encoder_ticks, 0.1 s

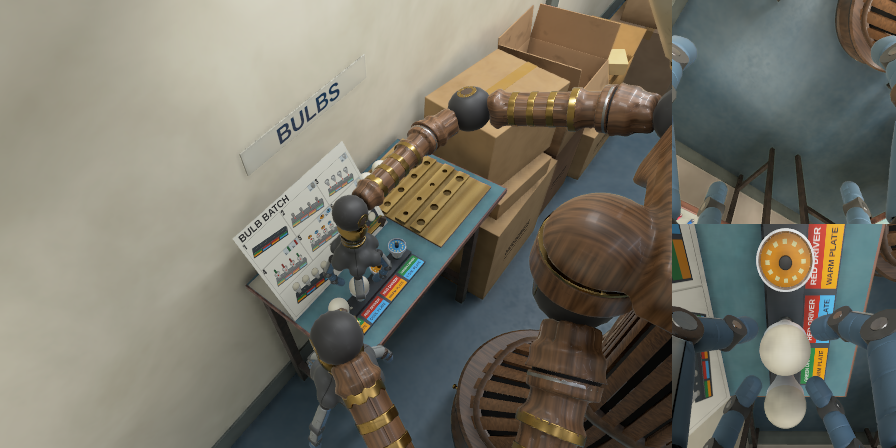R joints -6 75 -91 83 75 -86 -47, 554 259 111, 1 1 -100, -72 69 0, 73, tips 0 -46 178, 46 0 179, 0 47 179, -47 0 179. L joints -66 -66 102 140 82 -116 112, 318 539 260, 0 0 -100, 0 -100 0, 195, tips 0 110 179, 110 0 179, 0 -110 179, -110 0 179. Torso joints 356. Base. Camera 52 723 1219, 48 -40 -78, -74 -66 -11
1985,2900,1008,2996,2897,1065,1519,73,0,-46,178,46,0,179,0,47,179,-47,0,179,1293,1298,3209,3636,2984,731,3318,195,0,110,179,110,0,179,0,-110,179,-110,0,179,356,0,0,2048

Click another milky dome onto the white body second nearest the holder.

2010,2921,1012,3025,2917,1052,1519,74,0,-46,178,47,0,179,0,47,179,-47,0,179,1293,1298,3209,3636,2984,731,3318,195,0,110,179,110,0,179,0,-110,179,-110,0,179,356,0,0,2048
